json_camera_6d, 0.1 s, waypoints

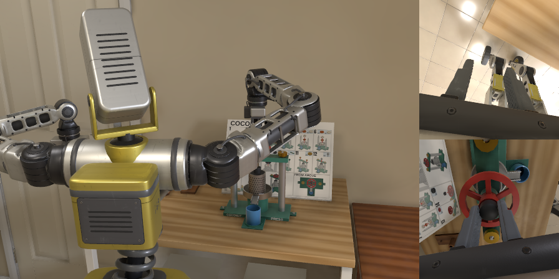R 163 -2 1470, 3 95 30, -7 30 -95, 25. L -432 107 1383, 4 95 30, 100 -4 -1, 44. Base. Camera 720, -3 -95 -30
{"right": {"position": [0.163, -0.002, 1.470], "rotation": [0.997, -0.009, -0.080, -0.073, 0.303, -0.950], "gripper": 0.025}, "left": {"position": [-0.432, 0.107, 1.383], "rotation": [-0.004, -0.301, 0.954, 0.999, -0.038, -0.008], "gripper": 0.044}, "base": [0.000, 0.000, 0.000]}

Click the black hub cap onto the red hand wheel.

{"right": {"position": [0.163, -0.005, 1.469], "rotation": [0.997, -0.008, -0.080, -0.074, 0.302, -0.950], "gripper": 0.033}, "left": {"position": [-0.433, 0.108, 1.383], "rotation": [-0.009, -0.303, 0.953, 0.999, -0.040, -0.003], "gripper": 0.044}, "base": [0.000, 0.000, 0.000]}
